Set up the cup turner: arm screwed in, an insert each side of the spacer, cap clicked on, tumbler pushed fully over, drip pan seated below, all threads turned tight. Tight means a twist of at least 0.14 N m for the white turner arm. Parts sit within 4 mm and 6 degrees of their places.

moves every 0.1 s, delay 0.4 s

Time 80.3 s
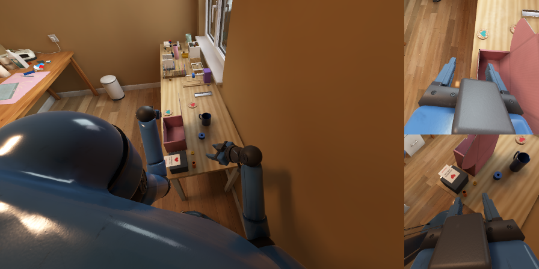C552 R512648337446571545553486584049e553651243 L429644399479569569598515515071e456650295

R481545511493478490500
R485538508494483492500
R488529504496489495500
R493518501498494497500
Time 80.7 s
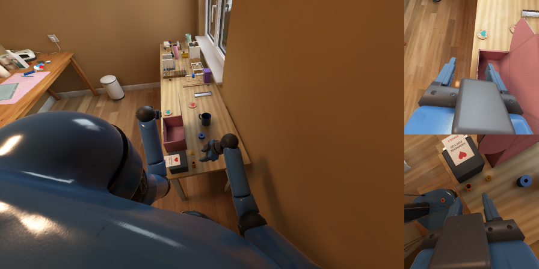C552 R501673344450586513511492599049e547644258 L428644399479569569598515515071e455650295

R498507500
hold
hold
hold
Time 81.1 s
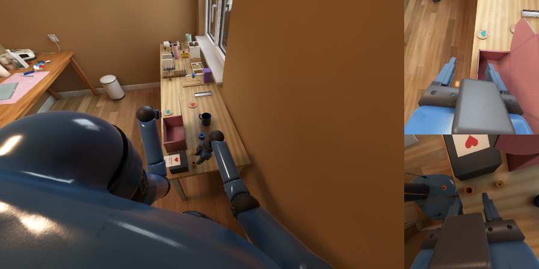C552 R495688346458590494487500599049e541635272 L429644399479569569598515515071e456650295

hold
R495512497
R490524494
R488528494
R488526497
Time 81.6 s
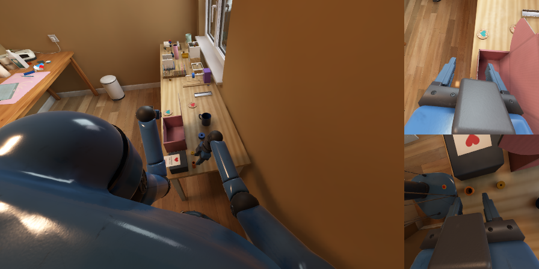C552 R494689346458591494487500599049e540634273 L428644399479569569598515515071e456650295

R490521498
R493515499
R497508499
hold
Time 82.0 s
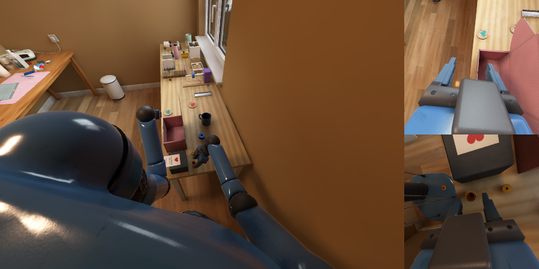C552 R491697345458591494486500599049e539634272 L428644399479569569598515515071e456650295

hold
R500499500500500500460
R500500500500500500460
R500500500500500500460
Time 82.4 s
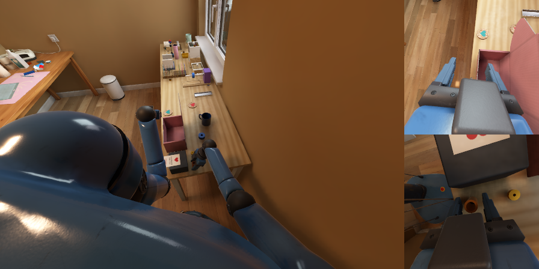C552 R488705344458591494487500599049e537632274 L429644399479569569598515515071e456650295

hold
R500499500500500500460
R500499500500500500469
hold
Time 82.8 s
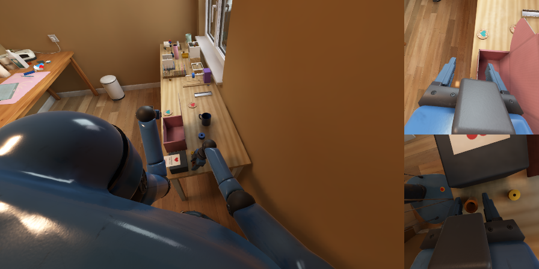C552 R487705344458591494487500599049e537632274 L428644399479569569598515515071e456650295

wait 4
R506489501 L507490500501499499500
R514478501500502500500 L514479502502498498500
R530477500499510500500 L523466503503497496500
R544482499498519499500 L530456504503496495500
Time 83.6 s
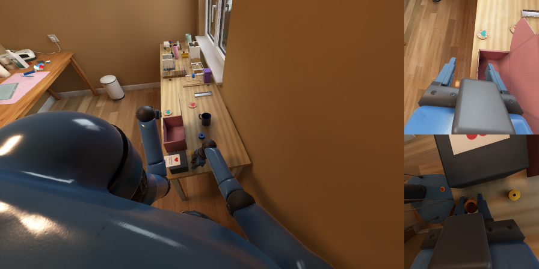C552 R487705344458591494487500599028e537632274 L428644399479569569598515515071e456650295

R556489496498528498500 L536453504504495495500
R561497493497534497500 L540456504504495495500
R563500489497536497500 L545463505503496495500
R562500486498536498500 L550471506502497496500
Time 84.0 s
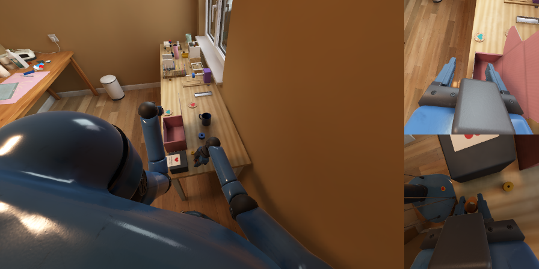C552 R495697344458591497493500600028e541636270 L435635399479567571598511518071e457649299

R561498482498537498500 L555482506501498498500
R560496479499537498500 L558491505500499499500
R558492477500535499500 L558501504499499500500
R553489476501532500500 L556511503499498501500
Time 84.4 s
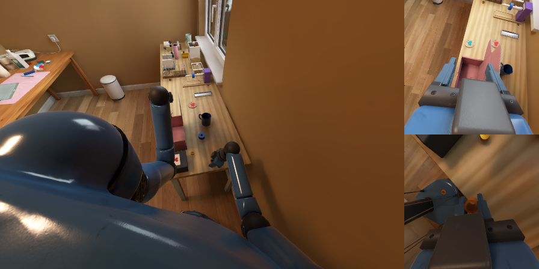C552 R520694342464592513540503591028e551646255 L452616402479565573597502526071e463643313

R540490480501525500500 L550525501498497500500
R527493486501518500500 L541538499498496500500
R513497493 L529549497498495499500
R503500498500503499500 L519555495497494498500
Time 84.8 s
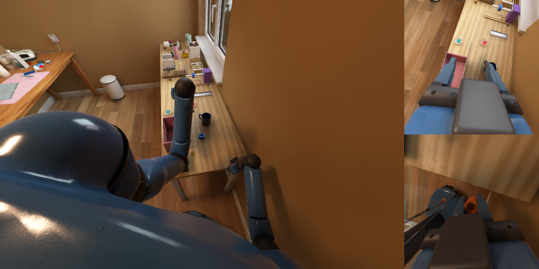C552 R543693334475593527579504562028e557652238 L474611404479565573596500528071e476639318

L512558494497494498500
L509559493497494498500
L510558492497494498500
R500499500 L511557492497494498500
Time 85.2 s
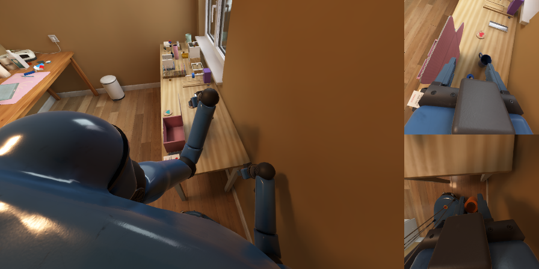C552 R559689327485592535595503532028e557654229 L496628404473568569594501535071e483641311

L511558493498495499500
L512558493498495499500
L510556493498495498500
L508552494498496498500
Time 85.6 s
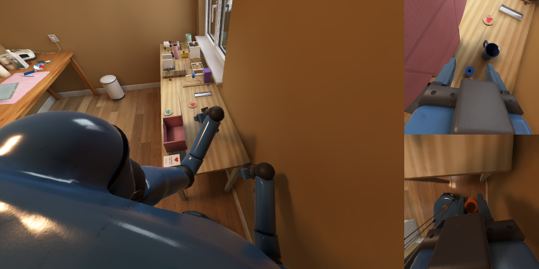C552 R559689327486593535595503531028e558654229 L501654401469571563590501544071e482646302

L504540497499497498500
L501526500499498499500
L499513501
hold
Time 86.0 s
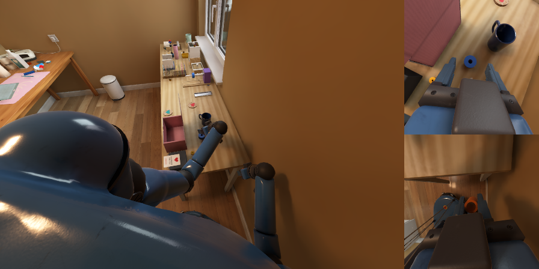C552 R559689327486593535595503531028e557654229 L506680398465574557586501552071e482647299

hold
hold
hold
R500500500
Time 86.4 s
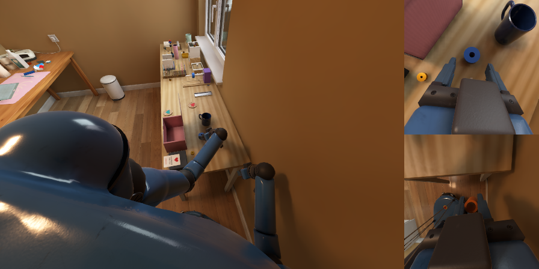C552 R559689327486593535595503531028e557654229 L507693397464575555584501554071e482647299

hold
R501500500
R501500500
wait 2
L498507505
L495515510
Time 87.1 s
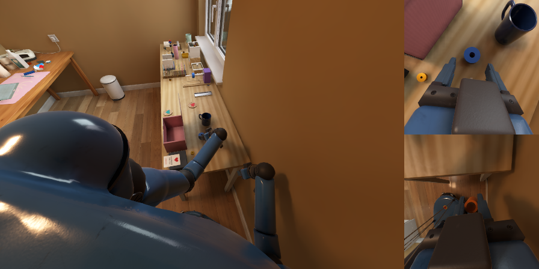C552 R560689327486593535595503531028e557654229 L507693397464575555584500554071e482647299

L491521514500500499500
L490523517
L491519514
L494514510
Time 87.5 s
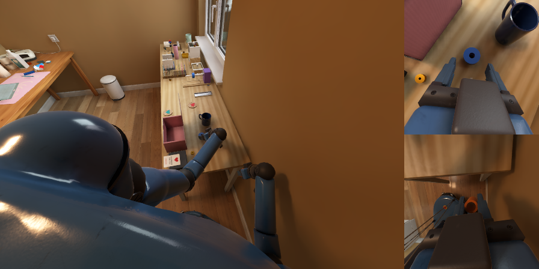C552 R560689327486593535595503531028e558654229 L506695399464575555584501554071e482646300

L495510508
L496508505
L498504503
hold
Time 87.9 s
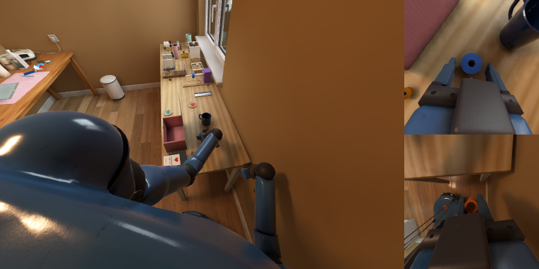C552 R560689327486593535595503531028e558653229 L502703405464576555584500554071e483644305

hold
L500500499500500500460
L500500499500500500460
L500499500500500500460
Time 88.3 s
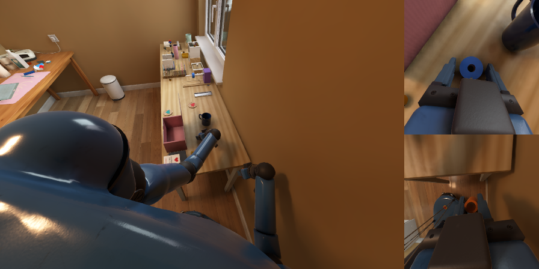C552 R560689327486593535595503531028e558654229 L501707408465576555584500554071e483643308

L500499500
L500500500500500500460
L500500500500500500460
L500500500500500500490
L500500500500500500490
L500500500500500500490
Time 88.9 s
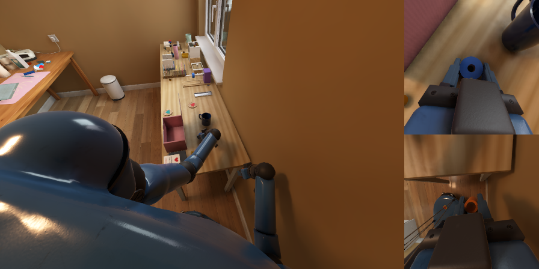C552 R560689327486593535595503531028e558654229 L501707407465576555584500554050e483643308

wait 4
R497492496505497498500 L504491494
R493483493510494496500 L507479489501500500500
R486471495514491492500 L505462490503501500500
R481460498517489488500 L501448495504503499500
R479454498519488486500 L495441500505504499500
R479453497520488486500 L491441503506504499500
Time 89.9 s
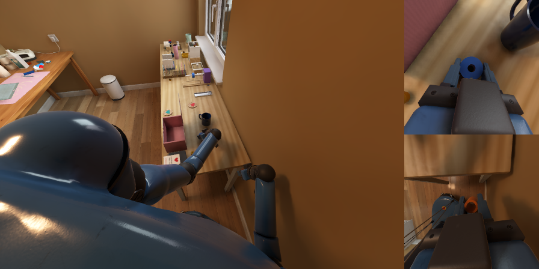C552 R559687325487591539594499534028e557654227 L502704405465576555584500554050e483643306

R480454495520488486500 L489441504506504499500
R482457494518490488500 L489440504506505498500
R487467494513493491500 L489439503507505498500
R492479496509495495500 L490439503507505499500
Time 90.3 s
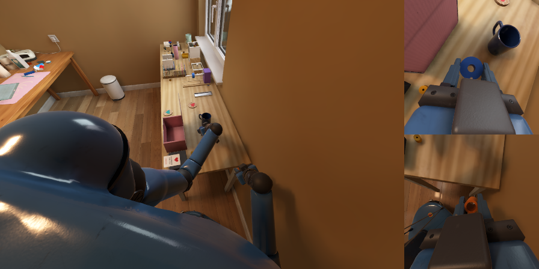C552 R551669324494579561584472545028e556654217 L502681404469572562587495550050e480647300

R496490498505497498500 L491439503507506499500
R499497500 L491440503507506499500
L490440502507506499500
L486441500507506499500
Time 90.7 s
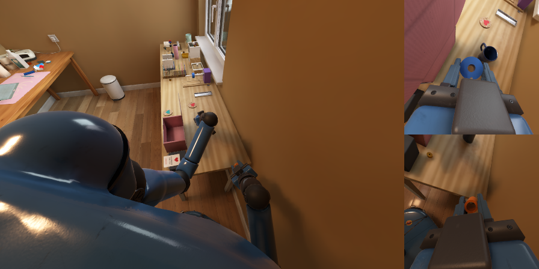C552 R544652322497564577572448546028e558654208 L497655406476567571590488542050e477648299

L476447498506505500500
L465453497505503501500
L454467496503501502500
L446482495501500502500
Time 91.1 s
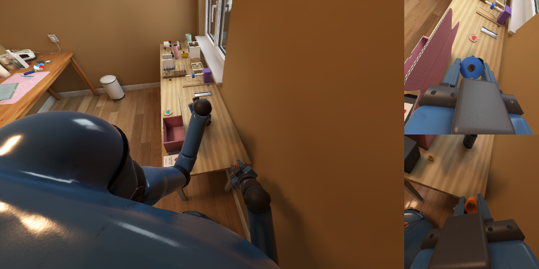C552 R543651322496562579570446546028e558654207 L492628406484559579593482532050e477646304

L442500494498499503500
L442515493496498504500
L447527493494498503500
L451535493493498503500
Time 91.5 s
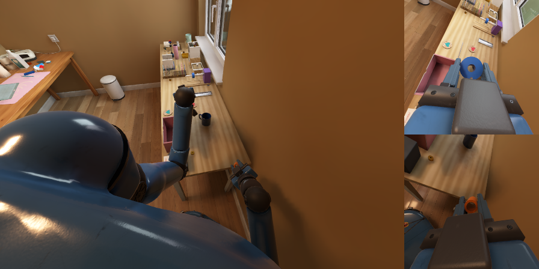C552 R543651322496562579570446546028e558654207 L475610405487554583595482526050e473644311

L454540494492498503500
L457543495492498503500
L460544495492499503500
L463542494492499503500
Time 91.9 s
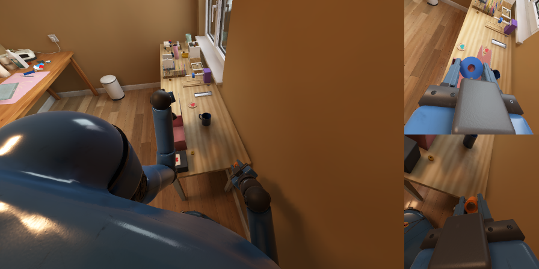C552 R543651322496562579570446546028e558654207 L454616402483558580595488529050e462646307

L472532495494499502500
L482521497496500501500
L491510498498500501500
hold
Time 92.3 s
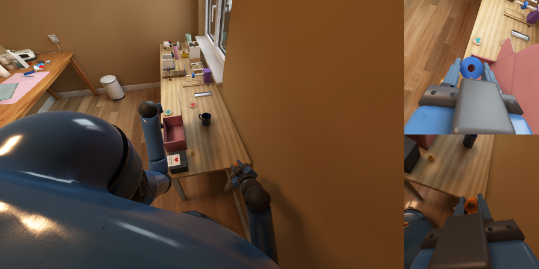C552 R543651322496562579570446546028e558654207 L432637399479567571595496532050e456649299

hold
hold
hold
hold
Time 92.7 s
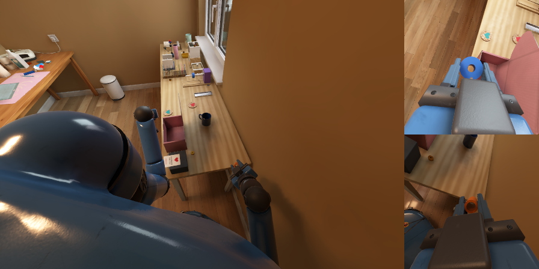C552 R543651322496562579570446546028e558654207 L425645398477570567595500532050e455650295

B499502499
B497506497
B494510495
B492515493
R498499499500500499500 B490519492
B488522490
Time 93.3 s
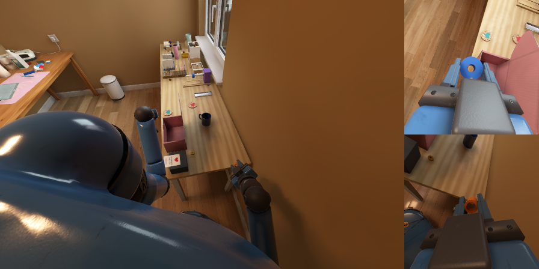C552 R543651322496562579570446546028e558654207 L425645398477570567595500532050e455650295

B487525488
B485529486
B483532485
B482535484
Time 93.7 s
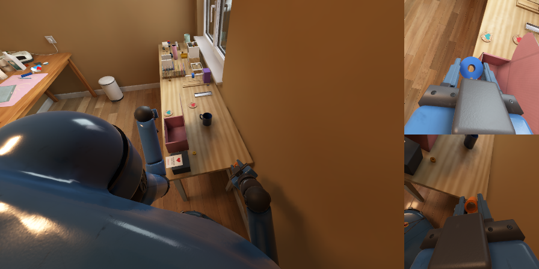C552 R543651322496562579570446546028e556654207 L425645398477570567595500532050e453650296

B481537483
B480539482
B479541481
B478543480
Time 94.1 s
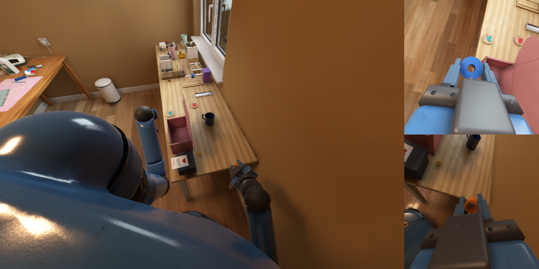C552 R543651321496562579570446546028e557654207 L425645398477570567595500532050e454650295

B477543479
B477544479
B477544480
B478544480
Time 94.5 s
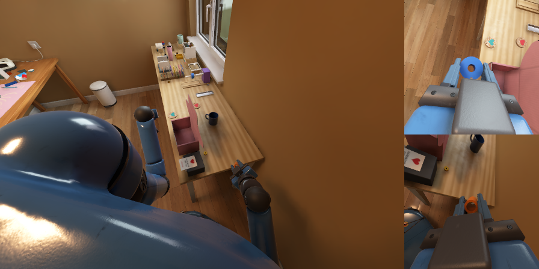C552 R543651322496562579570446546028e558654207 L425645398477570567595500532050e455650295

B478543480
B479542480
B479540481
R500500500 B480538482
